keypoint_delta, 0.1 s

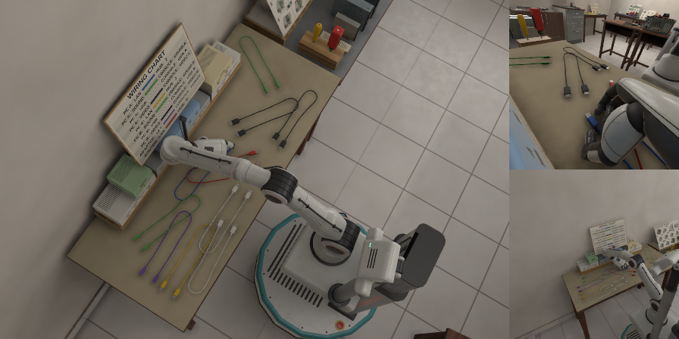R -50 1969 796, 2 89 45, 99 3 -10, 21, tips 24 37 155, 24 96 156, 9 62 106, -14 57 94, -30 55 84. Base. Camera 1973, 5 94 33, 100 -6 0

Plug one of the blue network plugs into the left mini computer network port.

R501503500505499499491499500t500505500i500496501m500500500r500500500l501500500 B500500500
